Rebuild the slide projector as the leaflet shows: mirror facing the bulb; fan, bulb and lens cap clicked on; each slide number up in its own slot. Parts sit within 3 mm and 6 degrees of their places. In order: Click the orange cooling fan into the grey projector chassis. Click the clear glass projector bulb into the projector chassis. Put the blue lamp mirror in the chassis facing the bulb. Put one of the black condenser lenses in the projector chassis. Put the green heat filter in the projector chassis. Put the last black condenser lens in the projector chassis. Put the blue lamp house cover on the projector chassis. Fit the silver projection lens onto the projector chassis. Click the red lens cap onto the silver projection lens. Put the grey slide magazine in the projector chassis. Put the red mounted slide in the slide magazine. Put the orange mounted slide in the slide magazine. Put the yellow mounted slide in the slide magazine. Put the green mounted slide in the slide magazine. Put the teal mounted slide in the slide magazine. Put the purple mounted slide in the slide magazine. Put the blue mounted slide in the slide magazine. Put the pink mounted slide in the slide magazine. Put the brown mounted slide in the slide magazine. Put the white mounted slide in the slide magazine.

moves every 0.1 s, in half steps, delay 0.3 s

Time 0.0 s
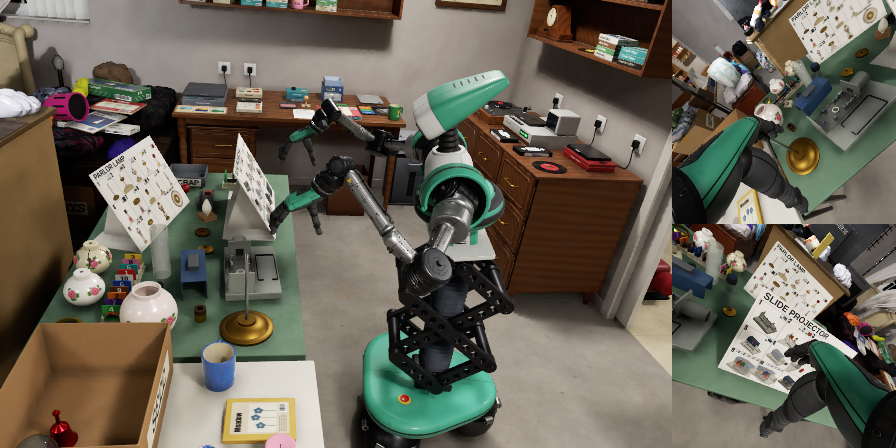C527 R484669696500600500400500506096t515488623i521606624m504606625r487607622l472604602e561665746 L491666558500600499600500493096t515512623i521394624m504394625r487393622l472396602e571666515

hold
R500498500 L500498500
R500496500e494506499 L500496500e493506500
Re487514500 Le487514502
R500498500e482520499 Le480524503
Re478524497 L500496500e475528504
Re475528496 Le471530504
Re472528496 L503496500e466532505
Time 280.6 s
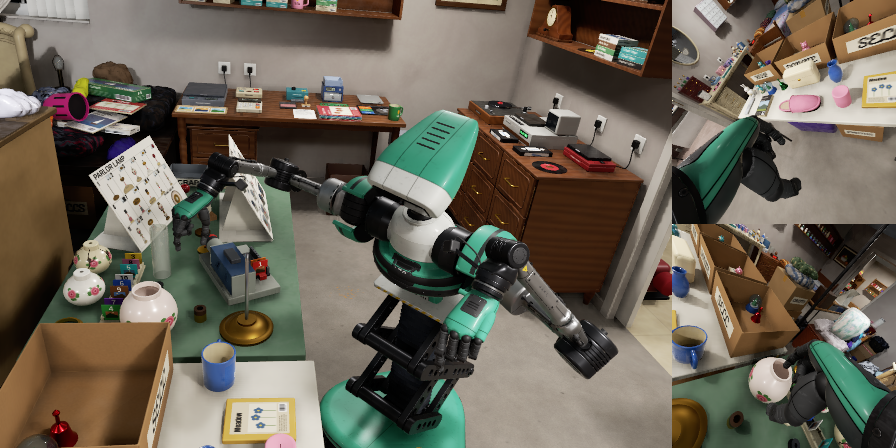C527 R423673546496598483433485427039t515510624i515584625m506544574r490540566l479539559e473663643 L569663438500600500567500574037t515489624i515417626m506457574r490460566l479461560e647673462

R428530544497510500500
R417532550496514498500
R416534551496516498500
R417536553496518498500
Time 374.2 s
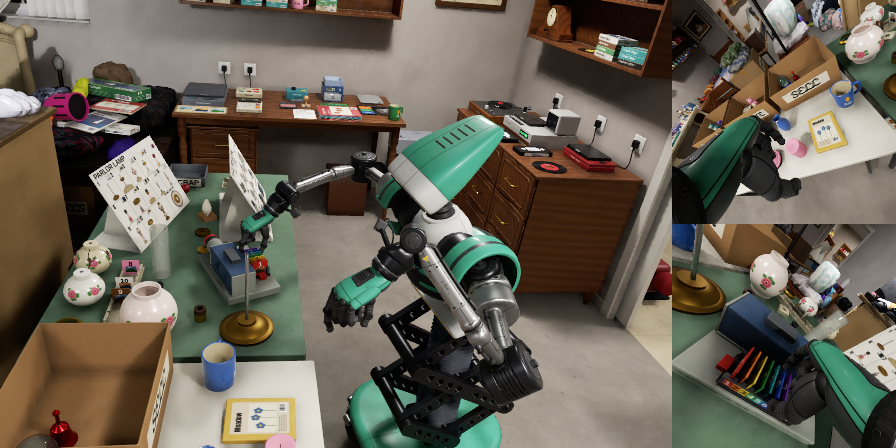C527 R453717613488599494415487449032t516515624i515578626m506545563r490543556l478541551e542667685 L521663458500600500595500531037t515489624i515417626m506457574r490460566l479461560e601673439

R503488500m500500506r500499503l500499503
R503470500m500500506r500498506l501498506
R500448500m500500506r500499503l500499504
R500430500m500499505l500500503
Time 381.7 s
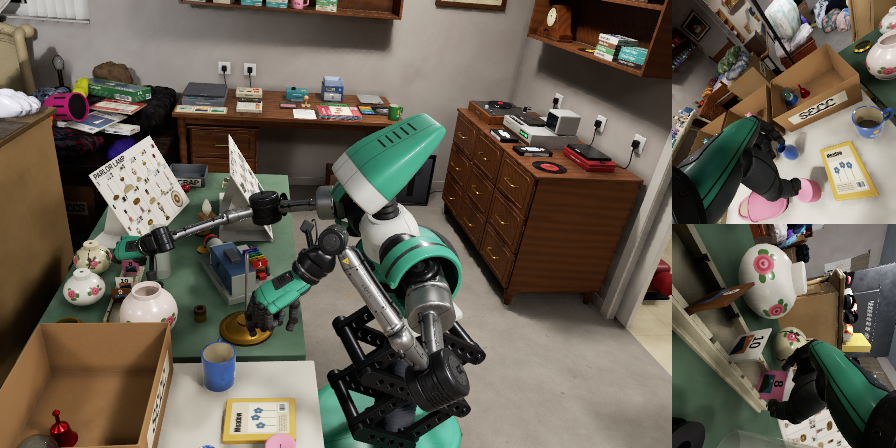C527 R361724596481577561402487485031t515515624i515577626m506544574r490540566l479540559e463683621 L484663452500600500595500532037t515489624i515417626m506457574r490460566l479461560e564673433

Ri501489498m500500497
Rt501511498i501489498m500500497r500500497
Rt500508499i501492499m500500497r500500497l501501498
Rt499505499i500495499m500500497l501501498
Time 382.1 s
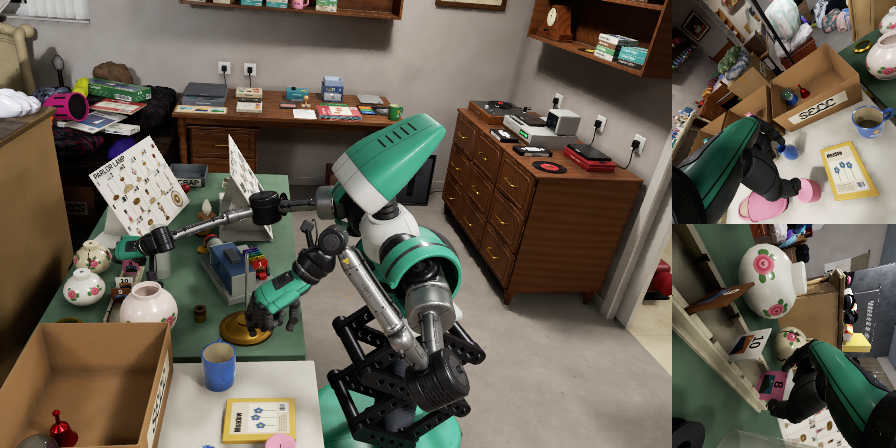C527 R361724596481577561402487485027t515517624i515574625m506544572r490540565l479540558e463683621 L484663452500600500595500532037t515489624i515417626m506457574r490460566l479461560e564673433

Rt500502500i500498500m500500497r500500497l500501498
Rm500500497r500501498l500500498
Rt500502500l500500499
Rt500498500i500502500m500500501r500501501l500500501
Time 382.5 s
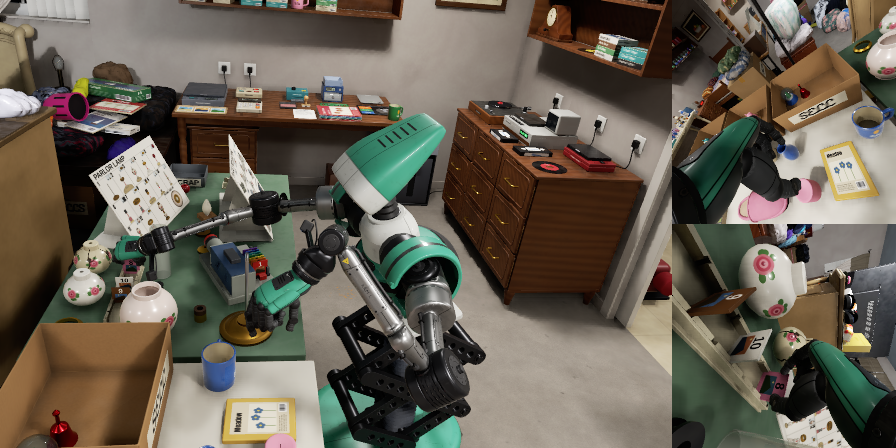C527 R361724596481577561402487485020t516522624i516570625m506544568r490540561l479540555e463683621 L484663452500600500595500532037t515489624i515417626m506457574r490460566l479461560e564673433

Rt499492500i499508500m500500505r500500504l500500503
Rt499488500i499513500m500500506l500499503
Rt499489500m500500506
Rt500494500i500506500r500500502l500500502
Rr500500502l500500502
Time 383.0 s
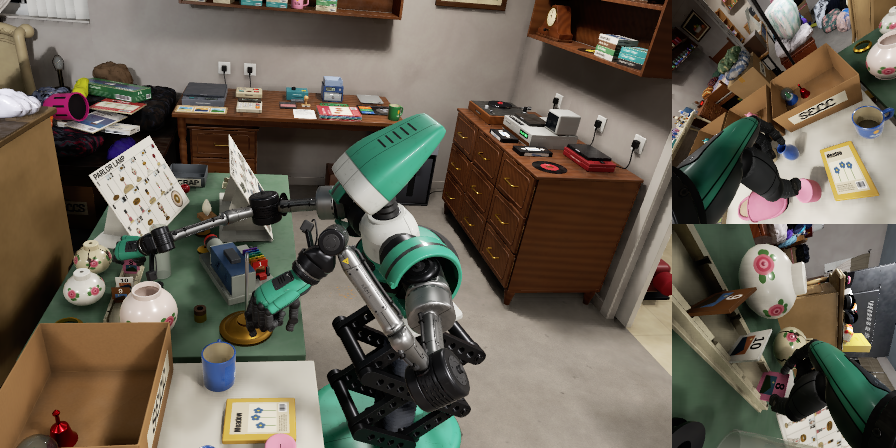C527 R361724596481577561402487485023t516520624i515573625m506544568r490541561l478541555e463683621 L484663452500600500595500532037t515489624i515417626m506457574r490460566l479461560e564673433

Rr500500502
Rr500500502
Rl501500501
hold
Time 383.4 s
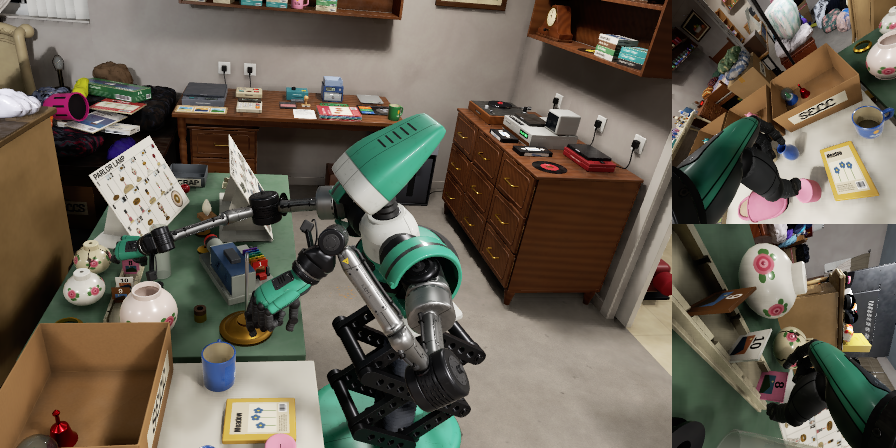C527 R361724596481577561402487485039t515509624i515583625m506544574r490540565l478540558e463683621 L484663452500600500595500532037t515489624i515417626m506457574r490460566l479461560e564673433

hold
R499500506l500499501
R498500511e500492507
R500500510
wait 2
R500500500
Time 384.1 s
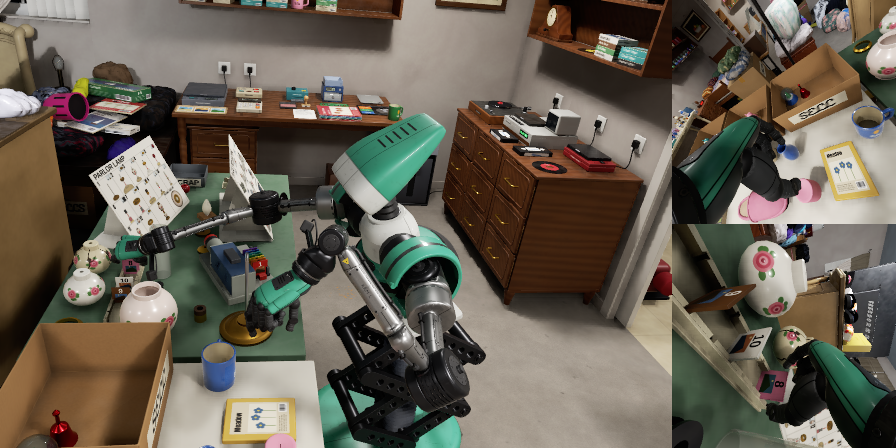C527 R361724598481576561402487485039t515509624i515583625m506544574r490540566l479539560e463682622 L484663452500600500595500532037t515489624i515417626m506457574r490460566l479461560e564673433

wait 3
Rt500505500i500494500
hold
Rt500505500
Rt500504500i500495500
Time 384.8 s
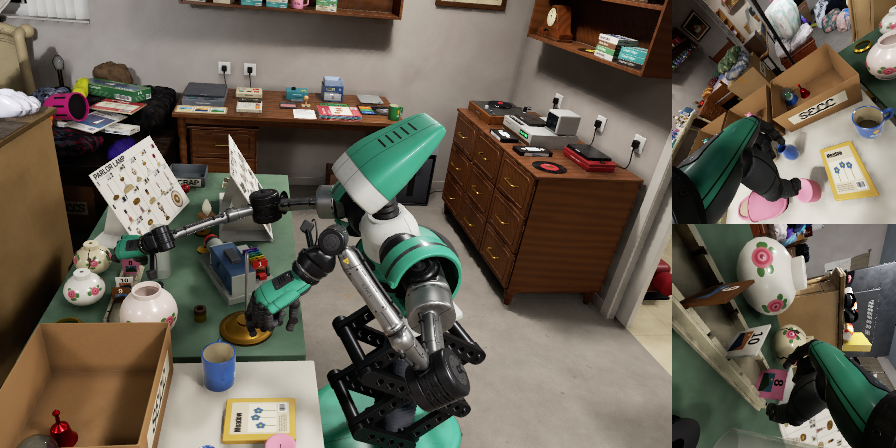C527 R361724598481577561402487485039t515509624i515583625m506544574r490540566l479539560e463682622 L484663452500600500595500532037t515489624i515417626m506457574r490460566l479461560e564673433

Rt500504500i500500501
Rt500500501i500499500
Rt500504500i501494500m500500499r500500499l500500499
Rt500508499i501489499m500500497r500500497l501500497
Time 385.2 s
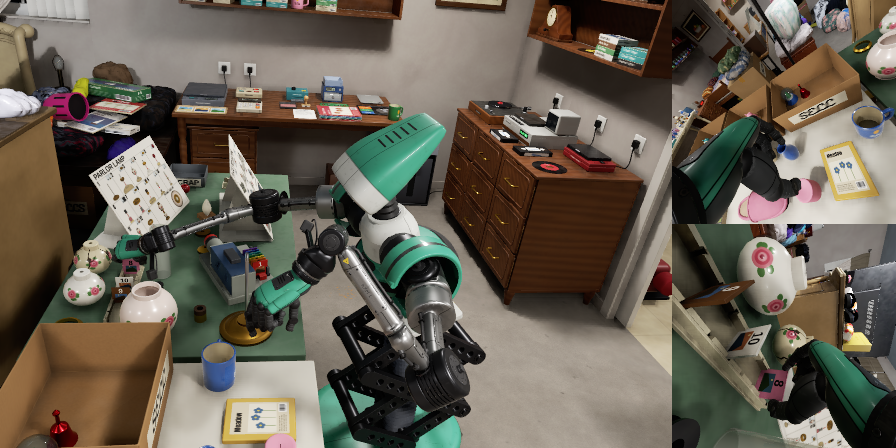C527 R361724598481577561402487485031t515515624i515578625m506544574r490540566l479539560e463682622 L484663452500600500595500532037t515489624i515417626m506457574r490460566l479461560e564673433

Rt501511498i501488498
Rm500500497r500500497l501501497
Rt501513498i501487498m500500497r500500497l501500497
Rm500500497
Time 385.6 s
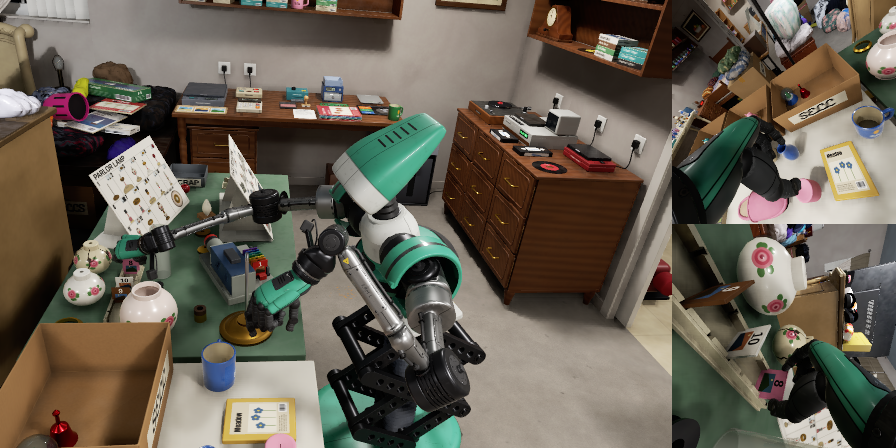C527 R361724598481577561402487485029t515516624i515576625m506544571r490540564l479539558e463682622 L484663452500600500595500532037t515489624i515417626m506457574r490460566l479461560e564673433

Rm500500497r500500497l500500498
hold
Rm500500497r499500497l500500498
R500488500
R500468500m500500497r500501498l500501498
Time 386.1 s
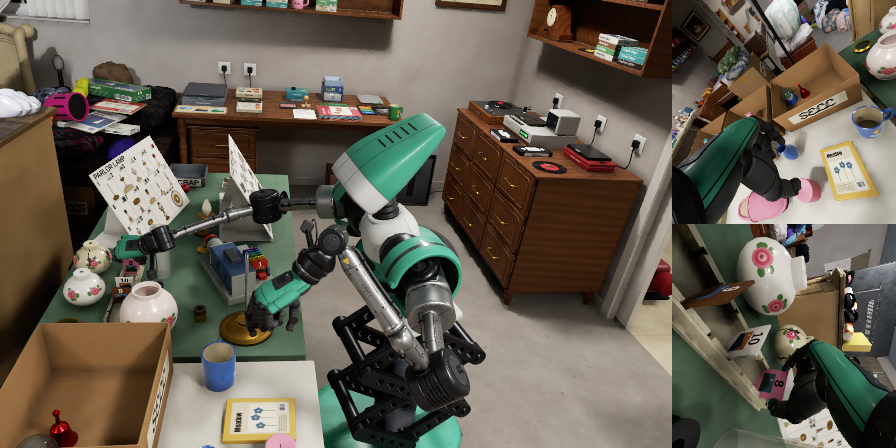C527 R361724598481577561402487485029t515516624i514576625m506544567r491540560l479539554e463682622 L484663452500600500595500532037t515489624i515417626m506457574r490460566l479461560e564673433

R502450496
R504442489501498502500
R516444471501490502500m500501499r499501499l500501499
R534452445501482502500
